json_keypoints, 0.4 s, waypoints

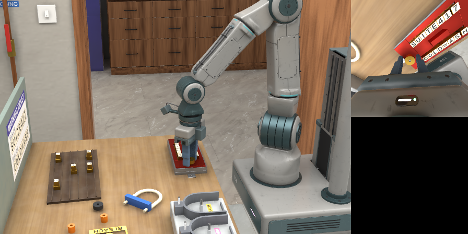R 344 15 44, 0 0 -100, -61 -80 1, 35. Base. Camera 578 1313 737, -13 -91 -39, -99 14 0
{"arm": {"points": [344.3, 15.2, 163.9, 360.6, 36.8, 43.7, 327.1, -7.3, 44.1]}, "base": [0.0, 0.0, 0.000]}

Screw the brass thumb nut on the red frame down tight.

{"arm": {"points": [342.6, 14.6, 164.0, 333.1, 40.3, 44.0, 352.4, -11.6, 44.1]}}
